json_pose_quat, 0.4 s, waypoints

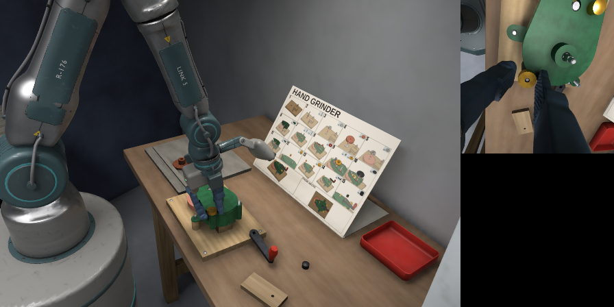R 365 -178 111, 13 -7 -99, 88 -45 15, 31. Base. Camera -213 -674 759, 66 52 -54, 62 -78 1
{"arm": {"position": [0.365, -0.178, 0.111], "rotation": [0.063, 0.851, 0.521, 0.039], "gripper": 0.031}, "base": [0.000, 0.000, 0.000]}

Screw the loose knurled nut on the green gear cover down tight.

{"arm": {"position": [0.366, -0.169, 0.111], "rotation": [0.048, 0.650, 0.757, 0.055]}}
